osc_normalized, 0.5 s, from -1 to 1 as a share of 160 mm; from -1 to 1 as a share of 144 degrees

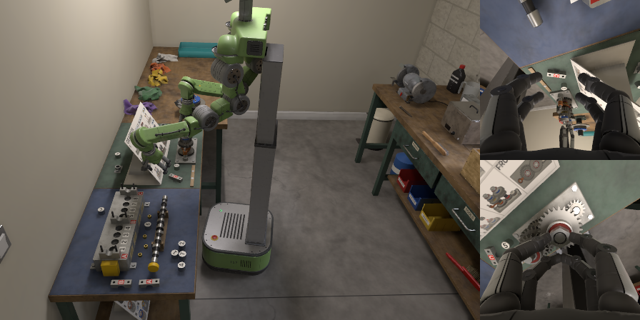R 328 -43 961, 0 1 -100, -42 -91 -1, 23, tips 19 -19 147, 18 20 147, -18 6 143, -18 -4 142. L 373 373 972, -9 -41 -91, 98 -21 0, 55, tips 19 36 146, 18 -36 146, -18 -35 146, -18 35 147. Base. Camera -120 1704 2023, 7 -81 -58, -99 -11 5

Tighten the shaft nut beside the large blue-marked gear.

[0.098, 0.056, -0.002, -0.001, 0.002, -0.432, 0.87, 0.000, 0.000, 0.000, 0.000, 0.000, 0.000, 0.000, 0.000, 0.000, 0.000, 0.000, 0.000, 0.000, 0.000, 0.000, 0.000, 0.000, 0.000, 0.12, 0.000, 0.000, 0.000, 0.000, 0.000, 0.000, 0.000, 0.000, 0.000, 0.000, 0.000, 0.000, 0.000, 0.000, 0.000]
